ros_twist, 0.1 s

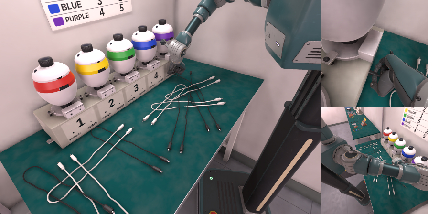R 425 -403 32, 42 -3 -90, -51 -84 -21, 0, tips 16 36 105, 18 56 108, 7 45 62, -10 44 56, -22 42 51. Base. Camera 318 535 538, 15 -77 -62, -99 -16 -3

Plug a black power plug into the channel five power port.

twist: {linear: {x: -0.036, y: 0.015, z: 0.001}, angular: {x: 0.00, y: 0.00, z: 0.00}}
gripper: {position: 0.000}
thumb: {thumb_x: -0.020, thumb_y: -0.115, thumb_z: 0.077}
index: {index_x: -0.030, index_y: 0.112, index_z: 0.091}
middle: {middle_x: 0.000, middle_y: 0.000, middle_z: 0.000}
ring: {ring_x: 0.000, ring_y: 0.000, ring_z: 0.000}
little: {little_x: 0.000, little_y: 0.000, little_z: 0.000}
cmd_vel: {linear: {x: 0.000, y: 0.000}, angular: {z: 0.00}}
